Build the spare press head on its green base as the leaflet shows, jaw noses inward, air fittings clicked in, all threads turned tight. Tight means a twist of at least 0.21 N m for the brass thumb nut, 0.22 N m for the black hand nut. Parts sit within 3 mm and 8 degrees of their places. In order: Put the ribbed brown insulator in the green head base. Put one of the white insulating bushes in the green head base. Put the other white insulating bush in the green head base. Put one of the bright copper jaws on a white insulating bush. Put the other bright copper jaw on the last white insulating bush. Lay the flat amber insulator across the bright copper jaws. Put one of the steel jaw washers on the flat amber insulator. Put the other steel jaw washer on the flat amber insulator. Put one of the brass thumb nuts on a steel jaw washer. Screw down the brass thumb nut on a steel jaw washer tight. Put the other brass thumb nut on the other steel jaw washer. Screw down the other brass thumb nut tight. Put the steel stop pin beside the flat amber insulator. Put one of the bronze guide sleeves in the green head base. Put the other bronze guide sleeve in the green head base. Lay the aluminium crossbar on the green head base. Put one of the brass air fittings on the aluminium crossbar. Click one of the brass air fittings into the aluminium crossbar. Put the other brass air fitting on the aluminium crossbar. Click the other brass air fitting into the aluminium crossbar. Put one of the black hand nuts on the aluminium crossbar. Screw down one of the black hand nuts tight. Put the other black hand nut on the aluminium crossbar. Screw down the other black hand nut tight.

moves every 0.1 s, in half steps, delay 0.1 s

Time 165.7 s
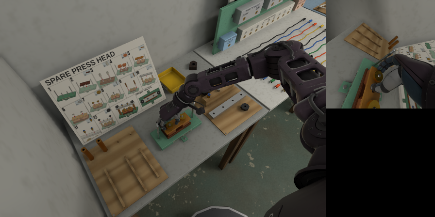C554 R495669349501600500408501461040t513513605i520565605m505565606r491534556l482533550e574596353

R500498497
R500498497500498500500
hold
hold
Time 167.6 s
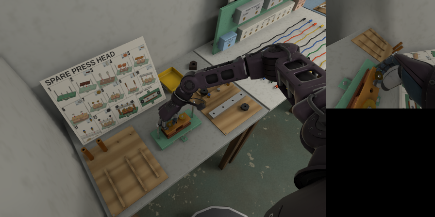C554 R495669348501600499411500455019t512523605i520555605m505555605r491534552l483533547e573597352

R498498499500560500500t504523491i498488496r500500498l500500498
R498498499499558502500t505525491i498487496m500487495r500500498
R498498499500558500500t507521493i498489497m500489496r500501498l500501498
R497498497500548500500t508521493r500501498
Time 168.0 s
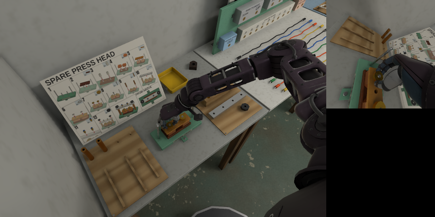C554 R495669348501600500400501493018t508524604i521554605m505555605r492533550l482533545e577595352

R498498499500540500500t510524491i497488496m500488495
R497498500502532501500t511527489i497487495m500487494r500501499l500501499
R497498500502530501500t511528488m499486493
R498498499500530500500t512528488m499486494r500501499
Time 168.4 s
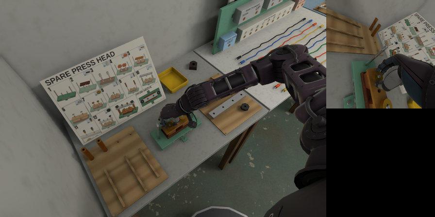C554 R495669348500600500403500522018t508524604i521554605m506554605r492534548l482534543e578598351

R498498499500530500500m499487494r500501499l500501500
R498498499500524500500
R497498497500516500500
R497498497500512500500t513528488i497487495
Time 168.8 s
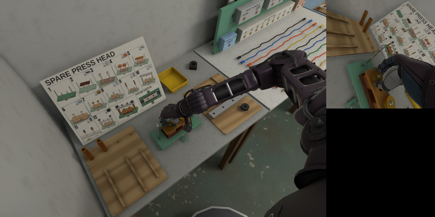C554 R495669348500600500409500540017t508524604i521554605m506554605r492536547l482535543e579601350

R497498497501510498500
R498498499501510498500t514529488
R498498499500510500500
R497498497500510500500
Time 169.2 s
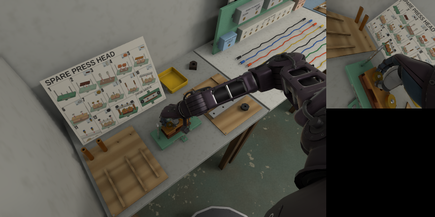C554 R495669349500600500412500547018t508524604i521554605m506554605r492536547l482535543e578603349

R497498497500510500500t515529487i497486495
R497498497500510500500
R497498497500510500500
R497498497500512500500
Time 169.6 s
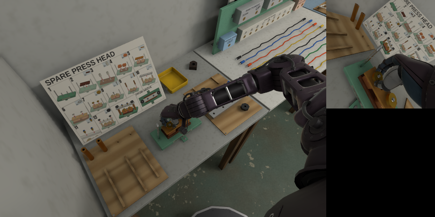C554 R495669349500600500415500553018t509523604i521554605m506554605r492536547l482535543e578604349

R497498497500512500500
R497498497500512500500t516529487
R497498497500510500500
R497498497500510500500
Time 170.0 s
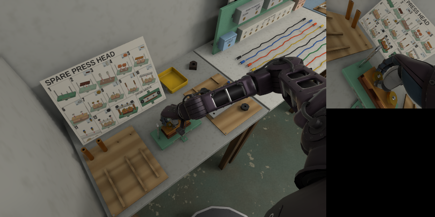C554 R495669349500600500419500559018t510523604i521554605m506554605r492536547l482535543e578605348

R497498497500510500500
R495498496500510500500e492502501
R498500499500498500500e502498501
hold
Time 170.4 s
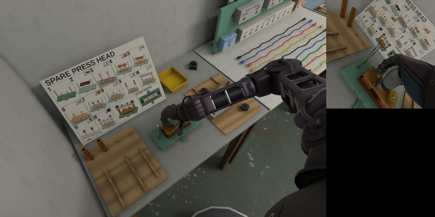C554 R495669349500600500423500564018t510523604i521554605m506554605r492536547l482535543e577606348

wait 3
Rt512523491i497488496m499491496
Rt504508498i499496499m500497499
Rt500499500i500501500m500501500
Rt500497500i500503500m500503500
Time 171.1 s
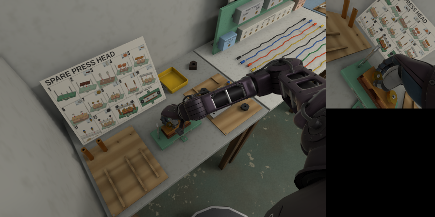C554 R495669349499600500421500562019t511522604i521554605m506553605r492536547l482535543e578606348

Rt501496500i500505500m500505500
Rt502492500i500509500m500509500r500500503l501498502
Rt502494500i500506500r500499503l500499502
Rt501497500i499503500r500500504l500498505
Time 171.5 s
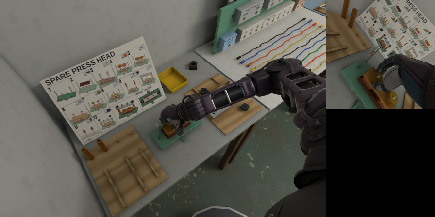C554 R495669349499600500422500562030t511517605i521560605m506559605r492536548l482535543e577606348

Rt501501500r500500503l500499503
Rr500500503
Rl500500501
Rr500500502l500500501
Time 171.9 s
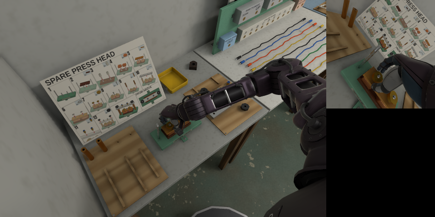C554 R495669349500600500422500562036t513515605i520563605m506563605r492535553l482533547e577606348

Rl500500501
Rl501500501
R500488497r500499502l501500502
R501466498r500499501
R511440509500504500500t500505500i500495500m500496500r500499501l500500501
R526414522500508500500
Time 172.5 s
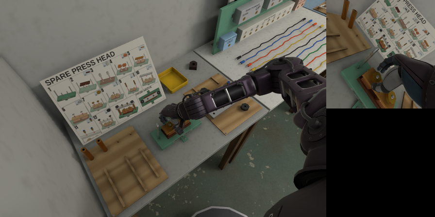C554 R495666349500600500422500562035t513515605i520563605m506564605r492534555l482533550e578605348

R549414541500514500500m500496500
R574430561500522500500t500508498i500497499m499497499r500500499l500500499
R591456578500526500500t500501500i500499500m499500500r499500500l501500500
R599478584500528500500t500499500i500501500m500500501l500500501
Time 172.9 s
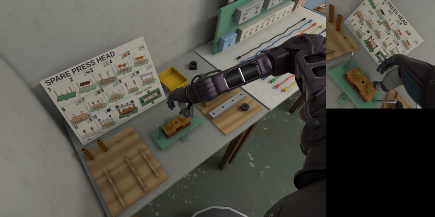C554 R504651357499600500428499569024t513521604i520558605m506559605r492534555l482533550e586587352

R599492584500528497500l500500501
R599496584500528497500
R598500586500528500500r501500500
R596504582500528500500
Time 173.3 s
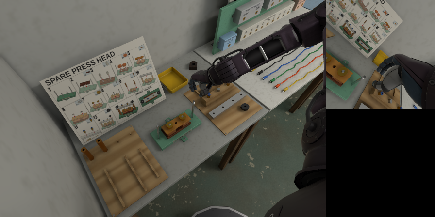C554 R525648374500600500443500582026t513521604i520559605m505559606r491534556l482533550e592563351

R589516574501526498500
R579532568501524498500
R560552553501518498500
R542564534501512498500
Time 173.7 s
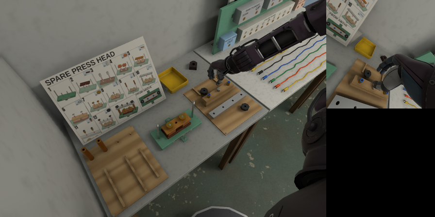C554 R544651390499600500459500591026t513521604i520559605m505559606r492534556l482533550e594557350

R525566520501508498500
R511558509
R503538503
hold
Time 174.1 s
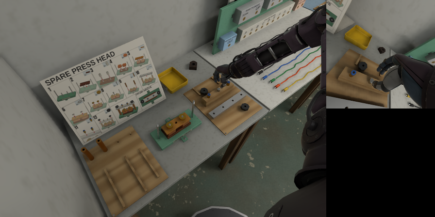C554 R550664396500600500465500594026t513521604i520559605m505559606r492534556l482533550e594567351

R500502497
hold
hold
R497512497
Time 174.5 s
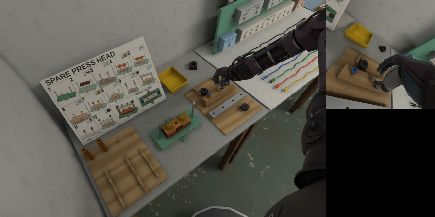C554 R550666396500600500465500594026t513521604i520559605m505559606r492534556l482533550e593569351

R498526496
R500532497
R500528497
R500516497
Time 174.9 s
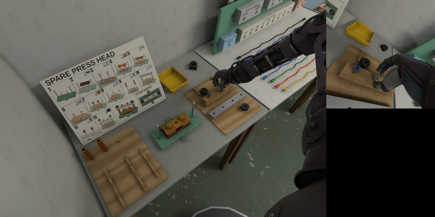C554 R550671396500600500465500594026t513521604i520559605m505559606r492534556l482533550e593573351

hold
hold
Rt500504500i500496500m500494499
hold
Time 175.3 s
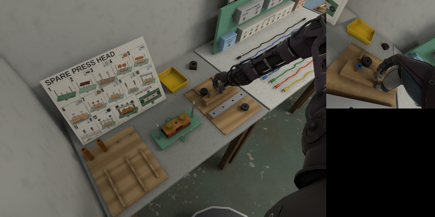C554 R550673396500600500465500594025t513521604i520559605m505559606r492534556l482533550e593575352

R498500499t500504500i500496500m500495500
Rt500503500i500496500m500496500
Rt500503500i500496500m500496500
R498498499t500503500i500496500m500495500
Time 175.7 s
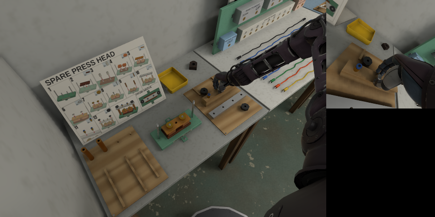C554 R550673396500600500465500594014t513525604i520553605m505552605r492534556l482533550e592575352

Rt500504500i500496500m500495500
Rt500499500i500496500m500501500
Ri500495500m500501500
Ri500495500
